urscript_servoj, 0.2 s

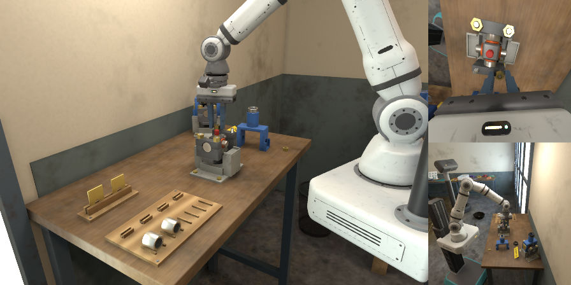R joints -33 20 110 0 50 -94, 460 265 133, 0 0 -100, 80 61 0, 24. Torso joints 484. Base. Camera -253 770 407, 77 -53 -36, -57 -82 -2
servoj([-0.5837, 0.3515, 1.9232, 0.0011, 0.8668, -1.6382])
rq_move(199)
set_torso([0.484])
set_base([0.000, 0.000, 0.0000])

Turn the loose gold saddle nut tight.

servoj([-0.5838, 0.3522, 1.9228, 0.0008, 0.8670, -2.1526])
set_base([0.000, 0.000, 0.0002])
